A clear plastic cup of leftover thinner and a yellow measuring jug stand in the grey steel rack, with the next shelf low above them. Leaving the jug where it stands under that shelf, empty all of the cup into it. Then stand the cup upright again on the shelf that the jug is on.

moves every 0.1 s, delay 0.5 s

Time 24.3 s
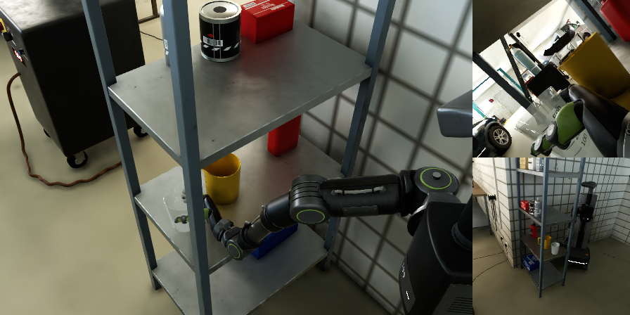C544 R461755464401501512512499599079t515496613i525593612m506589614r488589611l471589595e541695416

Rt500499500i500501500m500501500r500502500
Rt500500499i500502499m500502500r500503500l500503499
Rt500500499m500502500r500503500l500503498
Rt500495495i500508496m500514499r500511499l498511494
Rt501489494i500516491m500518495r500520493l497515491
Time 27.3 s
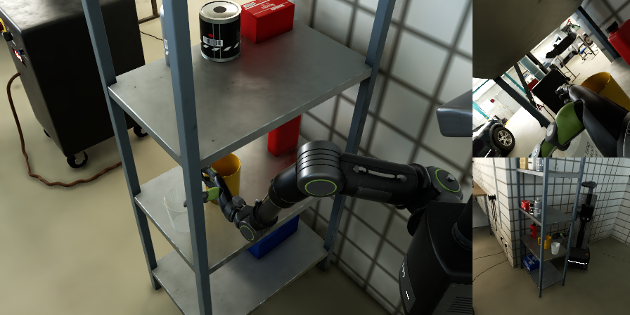C544 R470724458401501512512500599083t516482607i525615600m507617605r489614604l468610580e541663409

R502493499
hold
hold
hold
hold
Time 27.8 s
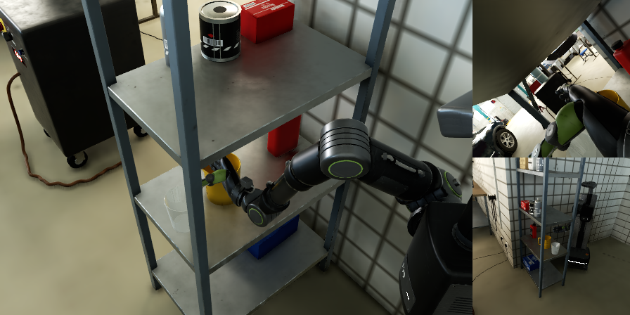C544 R474707456401500512512500599083t516482607i525615600m507617605r489617600l468610580e550645404

hold
hold
hold
hold
hold
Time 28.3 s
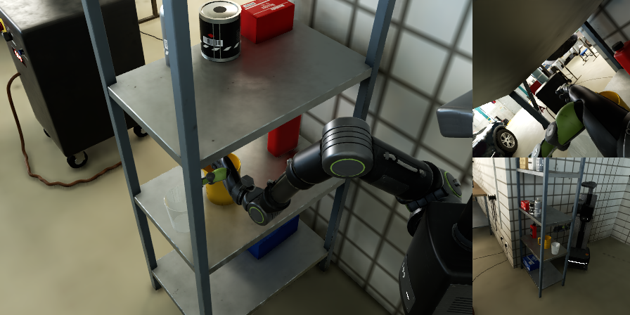C544 R474706456401500512512500599083t516482607i525615600m507617605r489617600l468610581e551644404

hold
hold
hold
hold
hold
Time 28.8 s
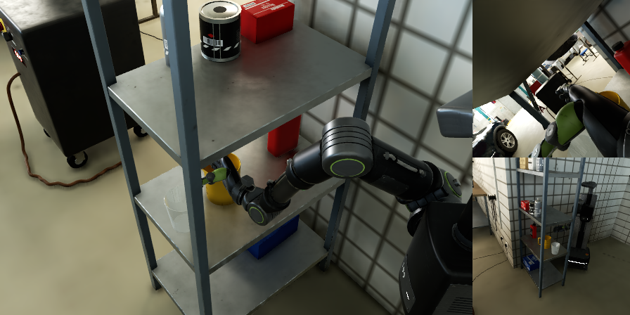C544 R474706456401500512512500599083t516482607i525615600m507617605r489617600l468610581e550644404

hold
hold
hold
hold
hold
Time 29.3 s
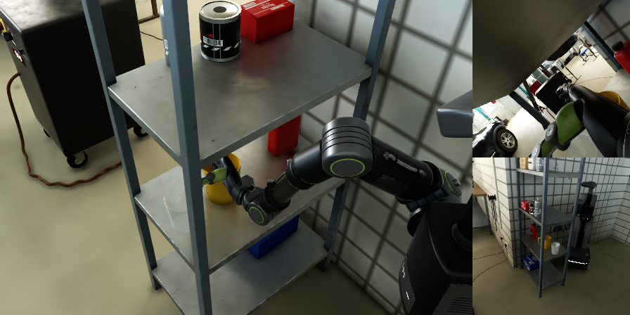C544 R474706456401500512512500599083t516482607i525615600m507617605r489617600l468610581e550644404

done
